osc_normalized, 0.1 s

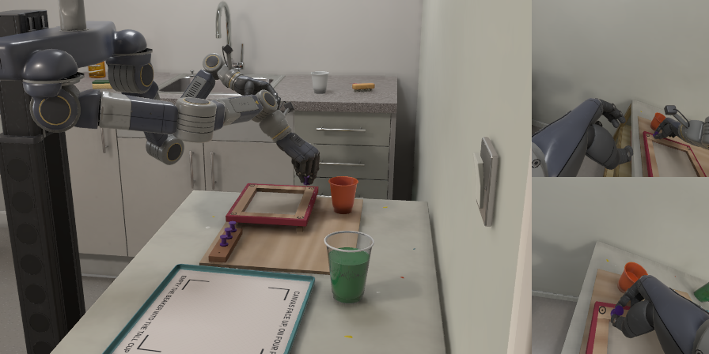R 581 184 77, 6 16 -99, 94 -34 0, 2, tips 15 34 124, 16 56 126, 6 45 63, -10 43 56, -22 42 51. L 422 391 228, 35 -75 -56, -91 -42 -1, 42, tips 15 -18 124, 24 -75 126, 6 -75 125, -10 -40 66, -21 -39 59. Base. Camera 806 -1499 646, -19 93 -31, 98 19 -2

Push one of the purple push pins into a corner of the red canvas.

[0.018, 0.038, -0.007, 0.000, 0.000, 0.000, 1.00, 0.000, 0.000, 0.000, 0.000, 0.000, 0.000, 0.000, 0.000, 0.000, 0.000, 0.000, 0.000, 0.000, 0.000, 0.000, 0.000, 0.000, 0.000, 0.000, 0.000, 0.000, 0.13, 0.000, 0.000, 0.000, 0.000, 0.000, 0.000, 0.000, 0.000, 0.000, 0.000, 0.000, 0.000, 0.000, 0.000, 0.000, 0.000, 0.000, 0.000]
